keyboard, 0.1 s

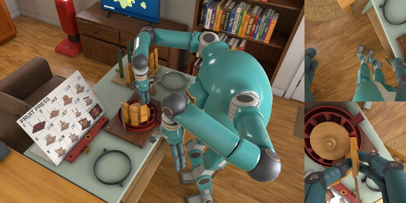R -46 913 900, 3 100 -7, 45 -8 -89, 5, tips 0 -12 144, 12 11 146, -12 10 146. L 60 761 506, -1 100 1, -47 -1 88, 126, tips 0 75 145, 12 -74 147, -12 -74 147. Base. Camera 1129, 0 71 70, 100 0 0

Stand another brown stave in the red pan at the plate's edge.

R> f5 x5
